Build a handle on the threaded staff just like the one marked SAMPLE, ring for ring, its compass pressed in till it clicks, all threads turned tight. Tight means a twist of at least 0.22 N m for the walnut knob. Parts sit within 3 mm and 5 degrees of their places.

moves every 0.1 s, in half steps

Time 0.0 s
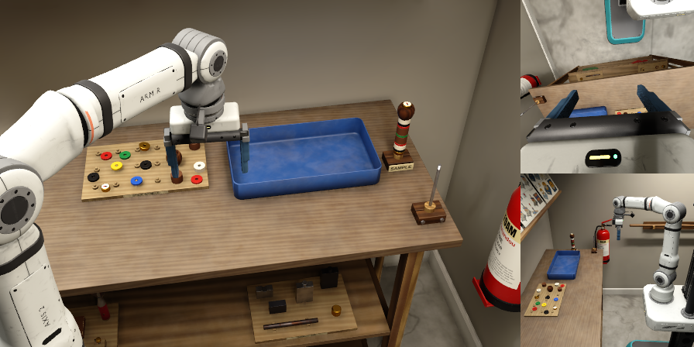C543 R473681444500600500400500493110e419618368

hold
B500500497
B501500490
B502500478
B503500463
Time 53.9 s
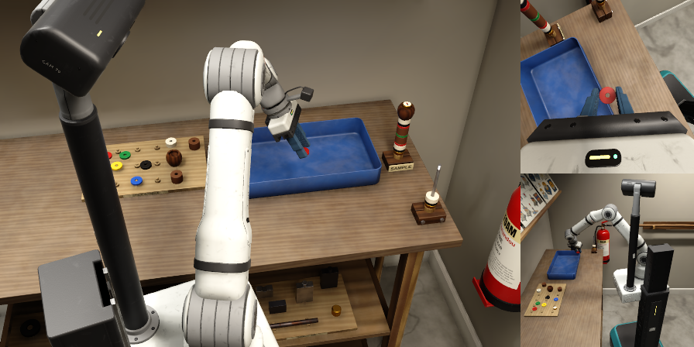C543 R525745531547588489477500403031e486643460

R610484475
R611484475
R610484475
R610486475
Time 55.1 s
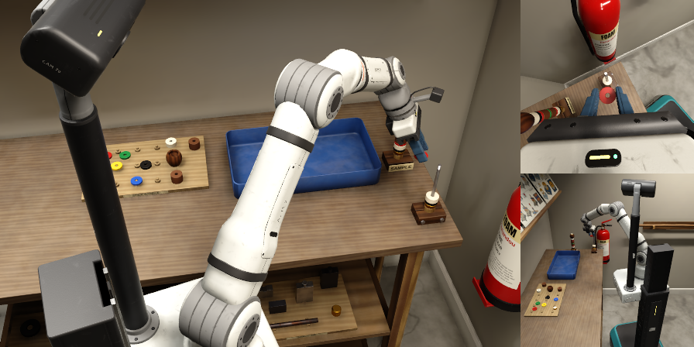C543 R593737515547588488476500403031e517646452

R561508487
R535516493
R514512496
hold
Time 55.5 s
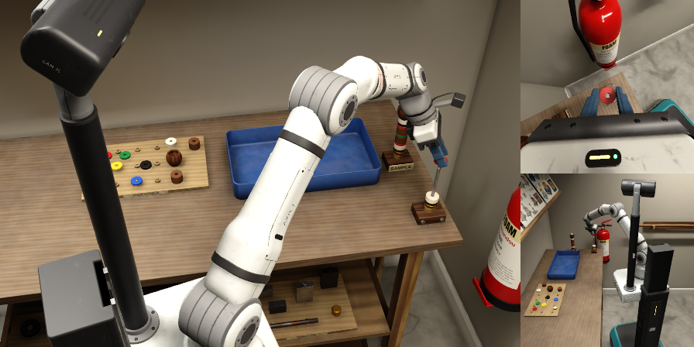C543 R602739513547587488476500403031e522650453

hold
hold
hold
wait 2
R500508500
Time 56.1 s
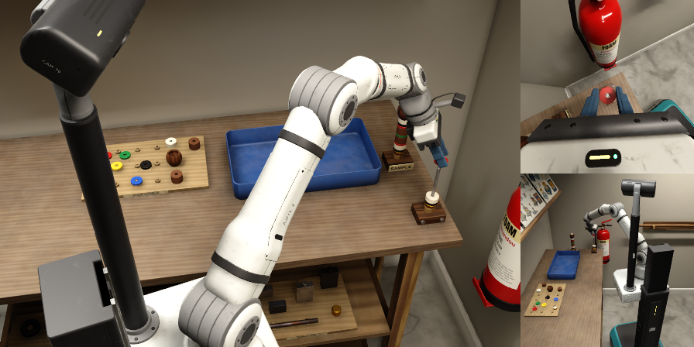C543 R602739513547587488476500403031e522650453

R500516502
R500524502
R498528500
R498542500
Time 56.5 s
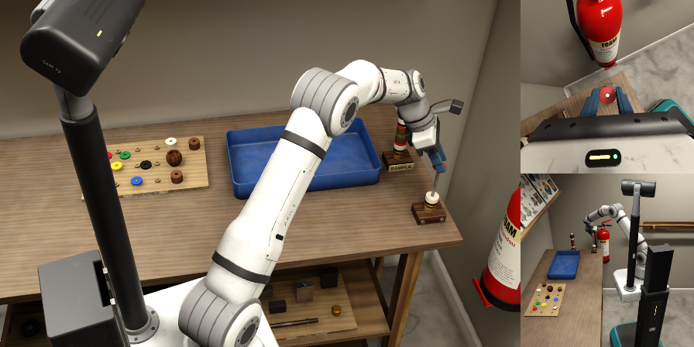C543 R602744513547587488476500403031e523651454

R500556500
R500570502502500502500
R500574500
R500568500
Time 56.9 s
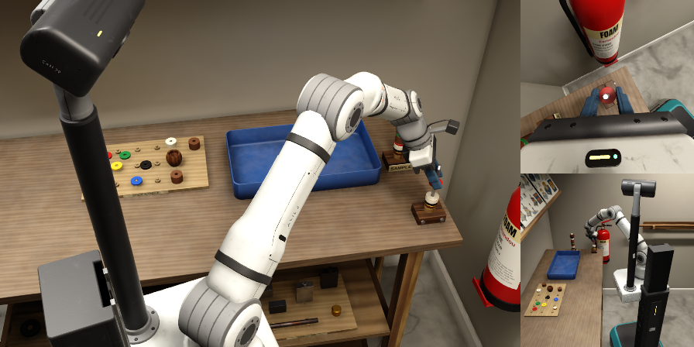C543 R602759513546588489476501403031e526656457

R500556500
R500540500
R500526500
R500514500
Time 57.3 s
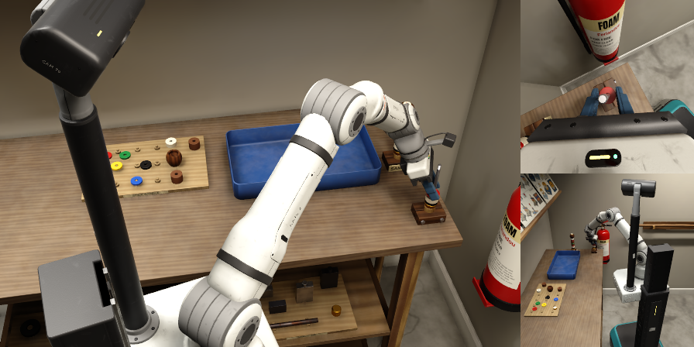C543 R602767513546588489476501403031e528661460

hold
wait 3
R500500500500500500511
hold
hold
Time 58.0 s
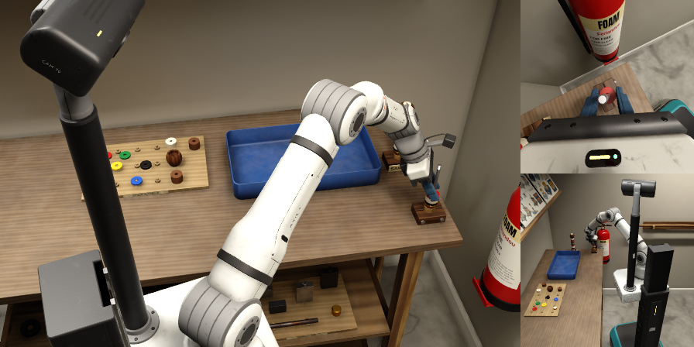C543 R602767513546588489476501403036e528661460

hold
hold
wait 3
R486492504
R473484506
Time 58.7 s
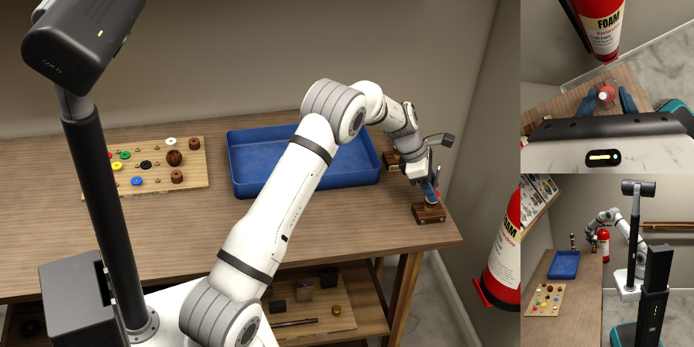C543 R600766514546588489476501403042e527661460

R449472512500498500500
R430464517500496500500
R413462527500492500500
R402470533500490500500
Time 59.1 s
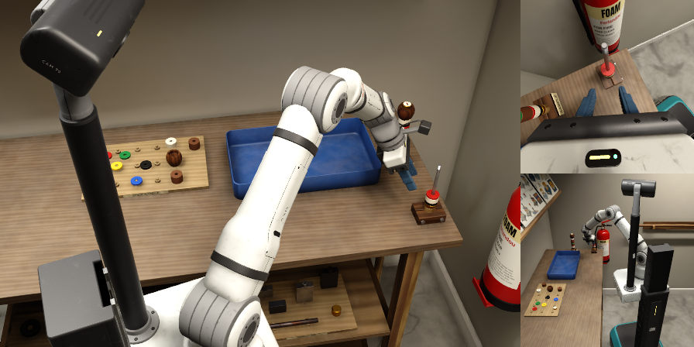C543 R588760517547588491479501402042e519654459

R399486540500486500500
R398498546498484500500
R398502548498484500500
R398504548500482502500
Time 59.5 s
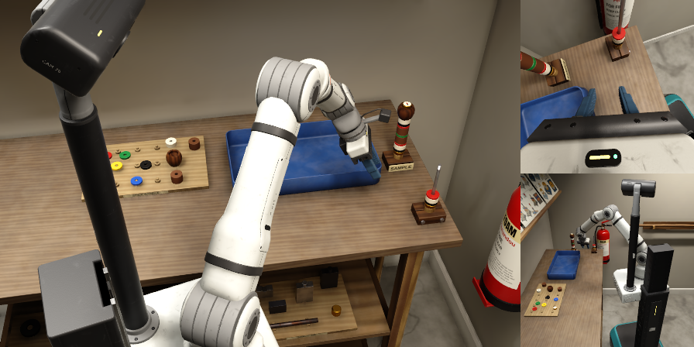C543 R564758528548588496491500400042e507650462

R398504548500482502500
R398504550500480500500
R398504550500480500500
R398504548500478500500
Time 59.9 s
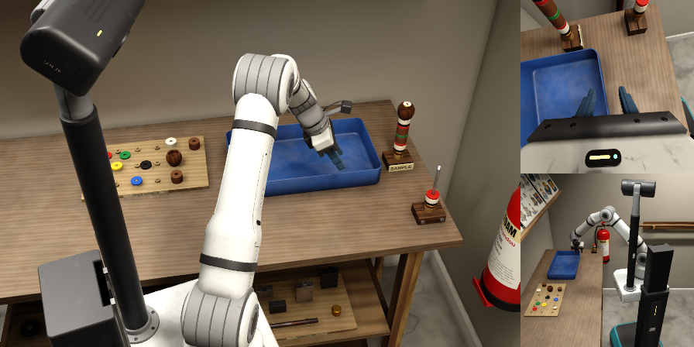C543 R543759538548588503505500400042e497650465

R398504548500478500500
R398506548500478500500
R398506550500478502500
R398504548500478502500
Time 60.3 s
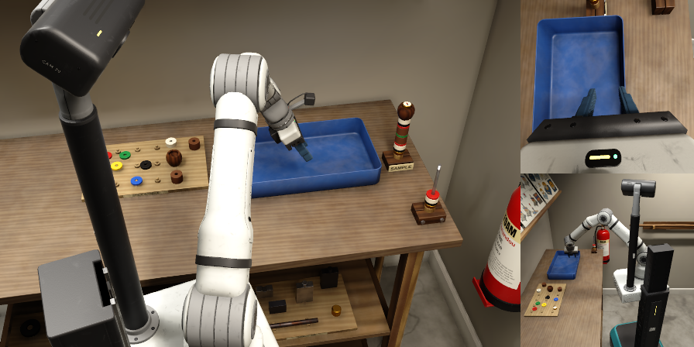C543 R522760548547588510521500402042e487651469

R398502548500478500500
R396504548500478500500
R396504550500478500500
R398504550500478500500
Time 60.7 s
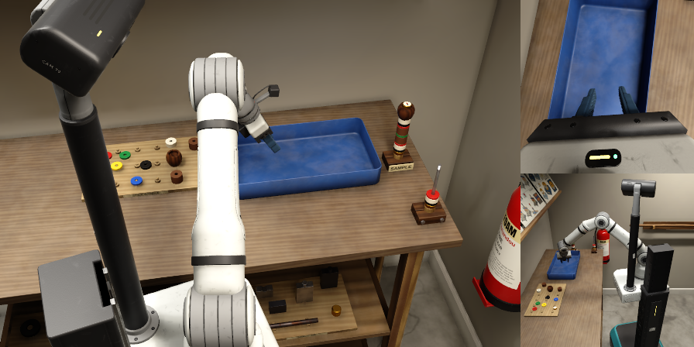C543 R500761558545587517536500407042e476654472

R398504548500478502500
R398504548500480502500
R398504548500480500500
R398504548500480500500
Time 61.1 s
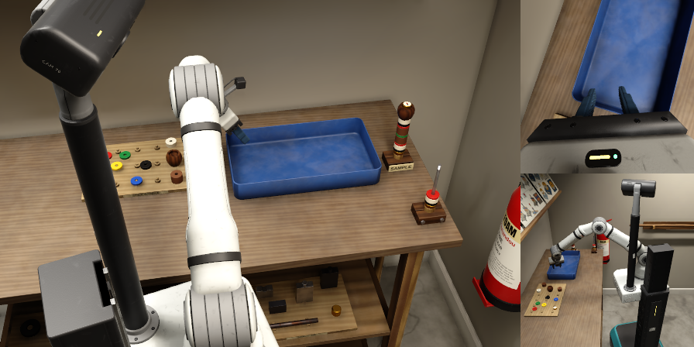C543 R479762568542588523550499413042e466660476

R398504548502482500500
R400504548502484500500
R398506548500484502500
R402510545500486502500
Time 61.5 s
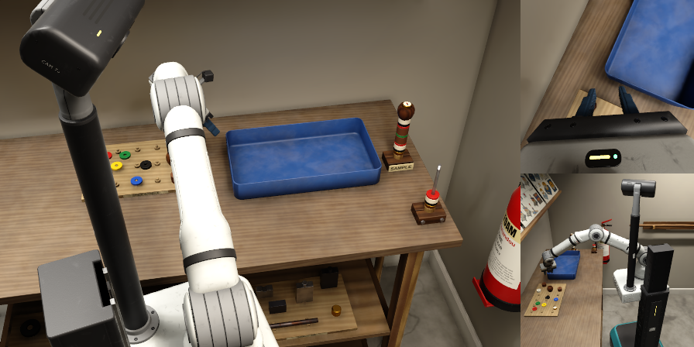C543 R458763579539588528559500420042e456669480

R421528536500490500500
R441548527500492500500
R468550517
R487538508
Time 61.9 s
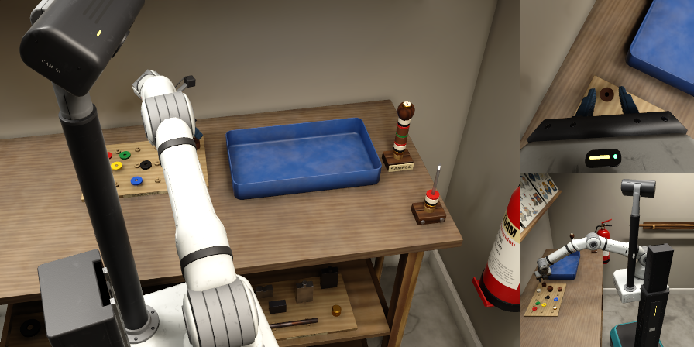C543 R447772584538588530563499422042e450682484

R498518500
R500506500
hold
hold
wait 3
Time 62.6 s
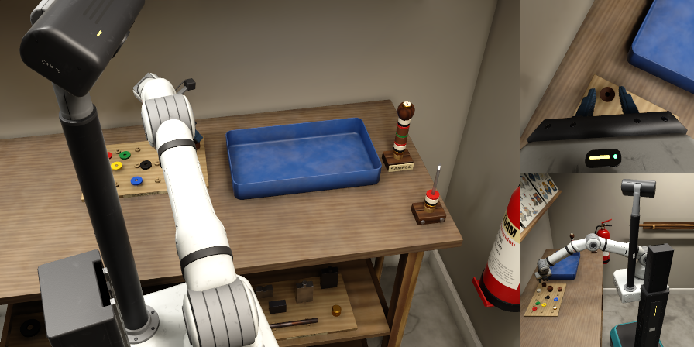C543 R447773584537588530563500422042e450683485

R500512500
R500524500
R500534502
R500532502502500500500
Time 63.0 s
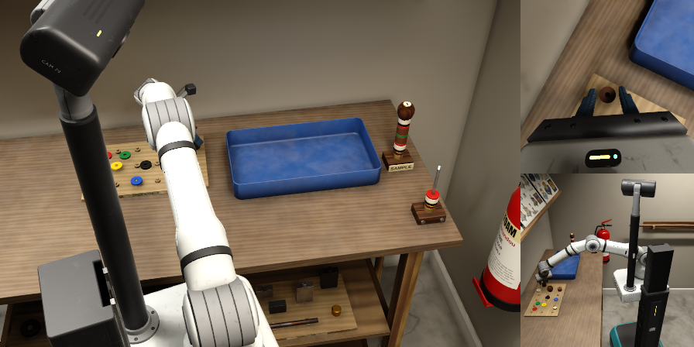C543 R447778584538588530563500422042e449686486

R500530500
R500524498
R500514500
hold
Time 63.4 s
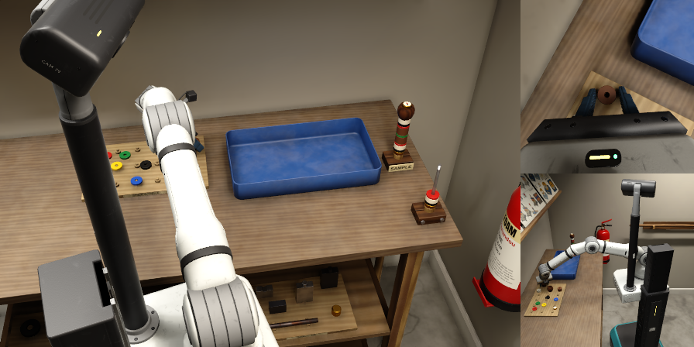C543 R447783584538587531563500422042e449689486

R500500500
R500500498500500500460
R500500500500500500460
R500500500500500500460
R500500500500500500462
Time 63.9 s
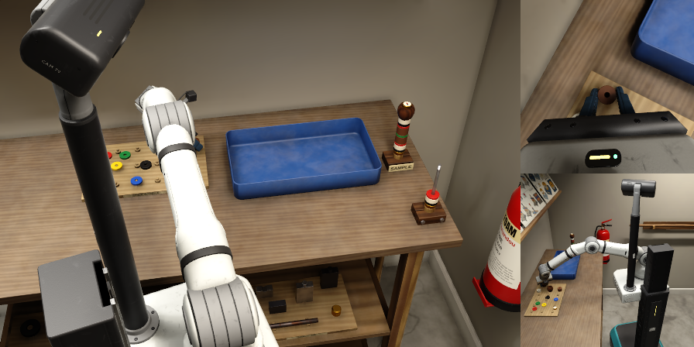C543 R447783584538587531563500422032e449689486

hold
hold
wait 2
R500484500
R500466500
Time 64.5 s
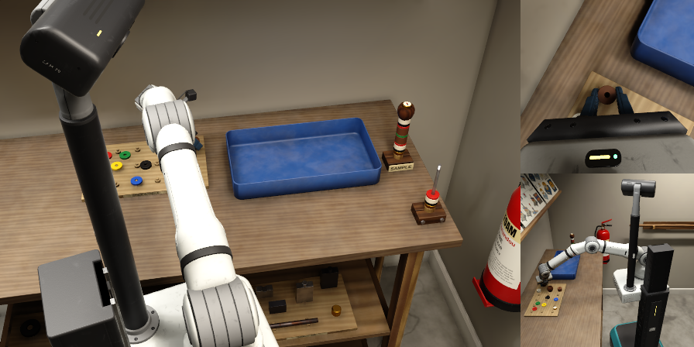C543 R447781584538587531563500422031e449688486

R502440498500502500500
R506422497500504500500
R517410491500508500500
R532410485498510500500
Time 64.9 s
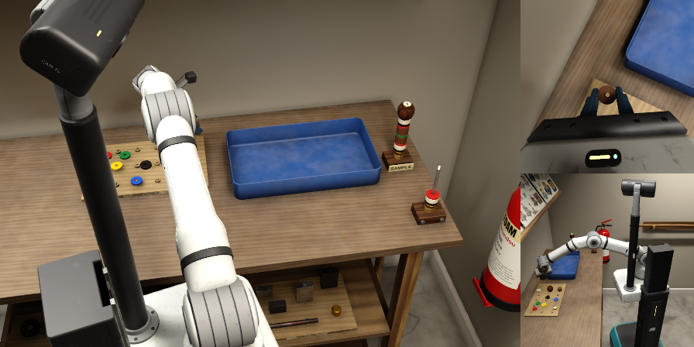C543 R449765583539587530560501420031e450679483

R555422475498512500500
R574436468500514500500
R593458459500516500500
R600472454500516500500
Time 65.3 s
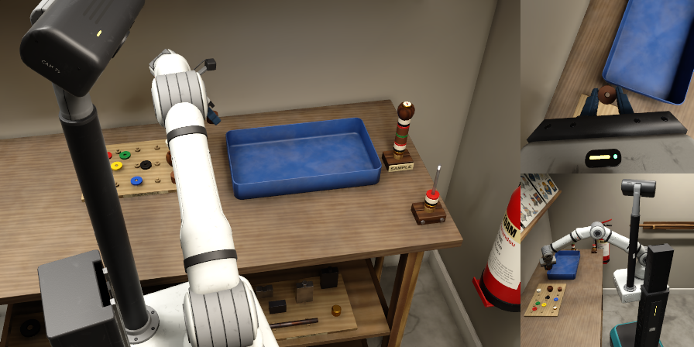C543 R465753576541588525552501414031e458666478

R604482452500516500500
R604484452500518498500
R604486452498520498500
R606488453498520500500
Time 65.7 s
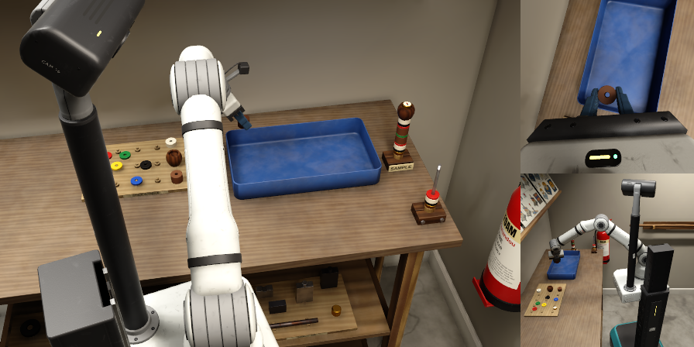C543 R487750566544588520540500408031e468656473

R606488453500520500500
R606486451500520500500
R604486452500520500500
R604486454500520500500
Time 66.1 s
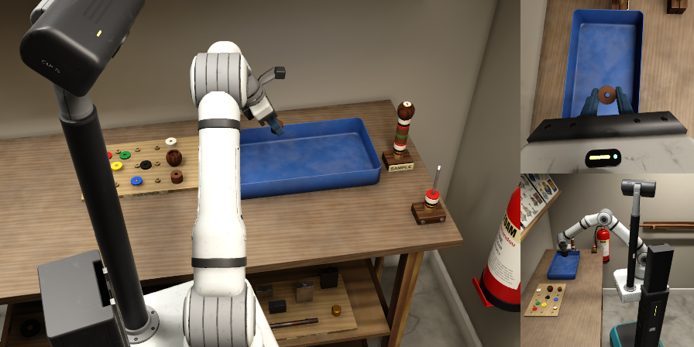C543 R509747555546588513527501404031e478649468

R606486453500520498500
R604486452498520498500
R604486452498520500500
R604486452500520500500
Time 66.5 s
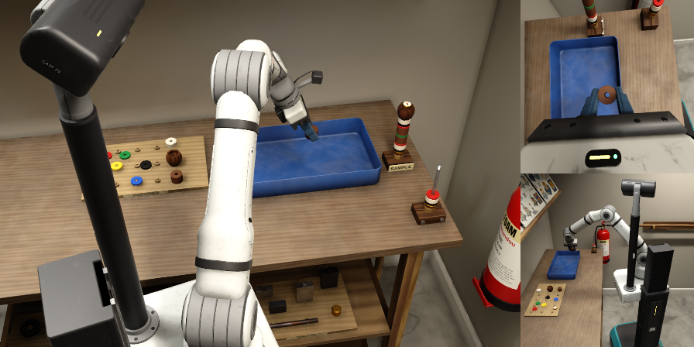C543 R531745546547588506513500401031e488646463

R606486451500520500500
R604486452500520498500
R604486454500520498500
R604486452500520500500
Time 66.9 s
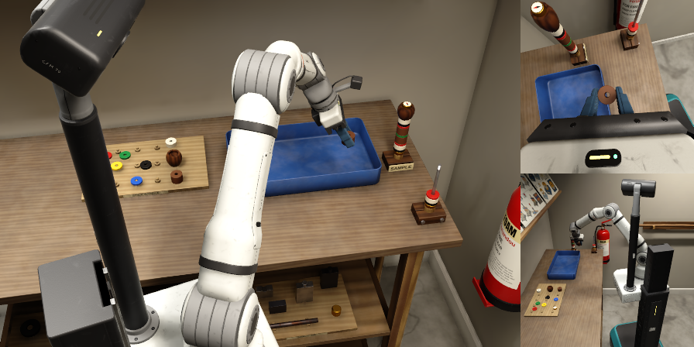C543 R553742536548588499498500400031e497644460

R606486451500518500500
R604486452500516500500
R604486452500516498500
R604486452500516498500
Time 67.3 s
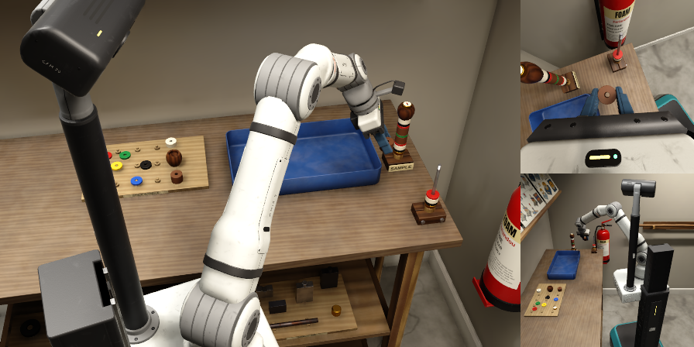C543 R574739525548588494486500401031e507645456

R604486452500514500500
R602486454500514500500
R597490457500512498500
R583498463500508498500
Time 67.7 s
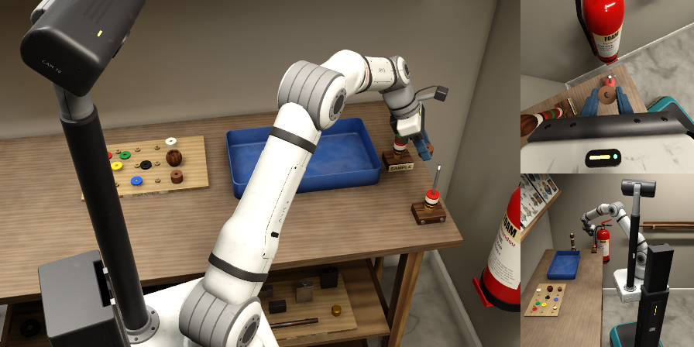C543 R595737516547588489477500403031e517647453

R559508473
R534516485500502500500
R513512494
hold
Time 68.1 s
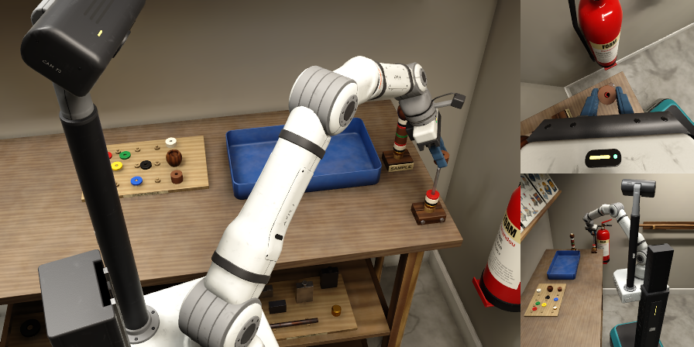C543 R602739513547588489476500403031e522650453

hold
hold
R500500500
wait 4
R500506500
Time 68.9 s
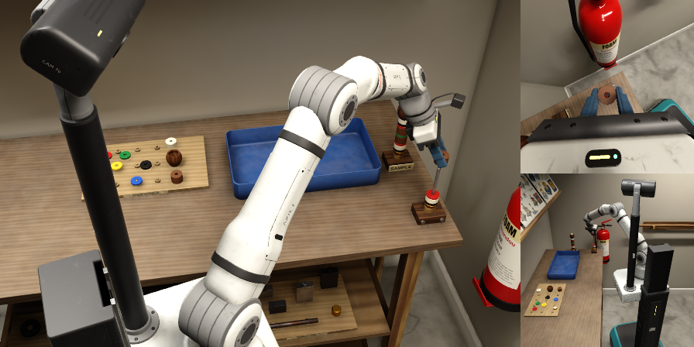C543 R602739513547588489476500403031e522650453

R500514500
R500522500
R500528500
R500540498
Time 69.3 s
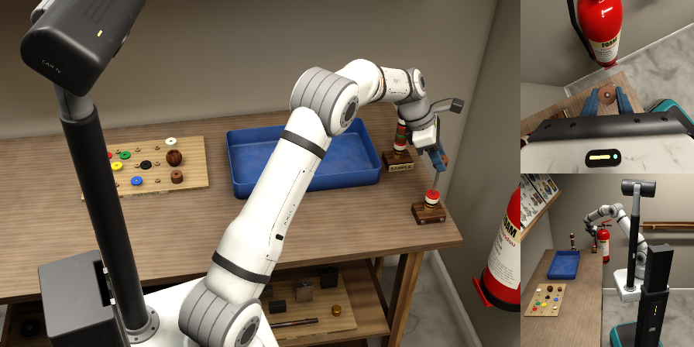C543 R602743513547588489476500403031e523651454

R500554500
R500564500500500498500
R500570500
R500562500
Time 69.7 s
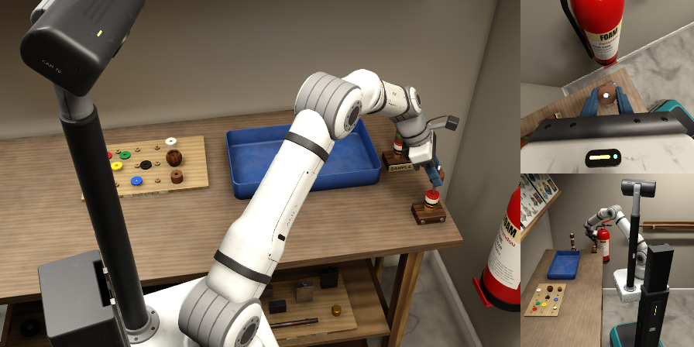C543 R602756513547587488476500403031e525656457

R500552500
R500536500
R500526500
R500512500
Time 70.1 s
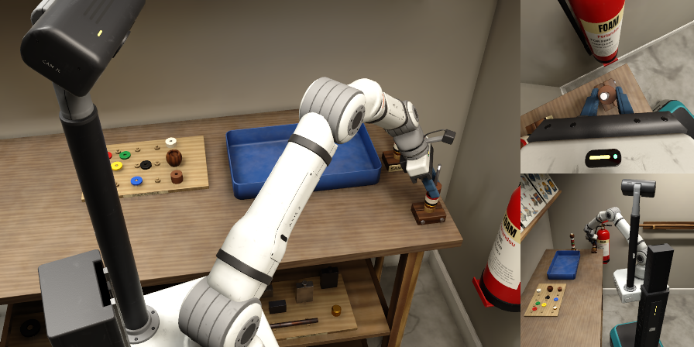C543 R602764513547587488476500403031e527660459

hold
hold
hold
R500500500500500500511
hold
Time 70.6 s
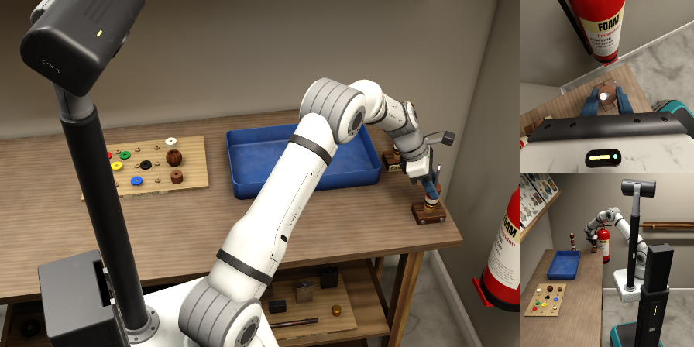C543 R602765513547587488476500403032e527660460

hold
hold
hold
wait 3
R486492502
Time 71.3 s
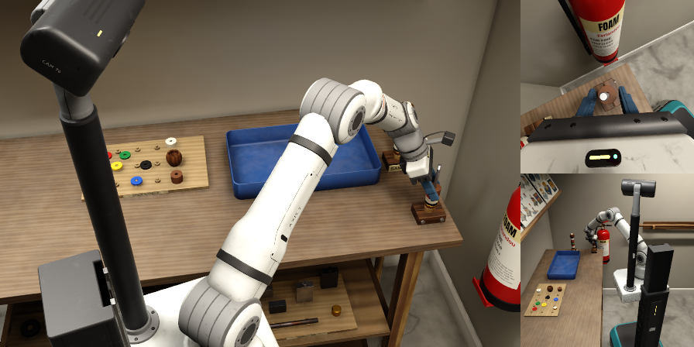C543 R602765513547587488476500403042e527660460

R471486507
R447476512500498500500
R430470517500494500500
R413470523500488500500
